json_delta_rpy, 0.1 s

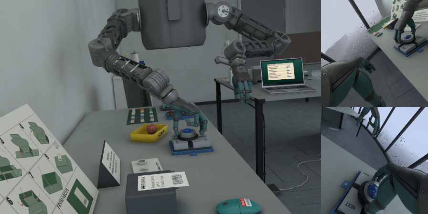R 571 -22 62, 0 1 -100, 5 100 1, 75, tips 15 2 124, 24 91 125, 6 91 126, -10 41 66. L 400 224 132, 1 0 -100, -100 -1 -1, 88, tips 15 5 124, 24 -98 125, 6 -99 125, -10 -40 66. Base. Camera 1637 -165 391, -98 4 -21, 6 100 -8

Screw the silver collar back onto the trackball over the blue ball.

{"right": {"grip": 0.71, "thumb": {"thumb_x": 0.1, "thumb_y": 7.2, "thumb_z": -0.1}, "index": {"index_x": 0.0, "index_y": -5.0, "index_z": 0.0}, "middle": {"middle_x": 0.0, "middle_y": -4.9, "middle_z": 0.0}}}
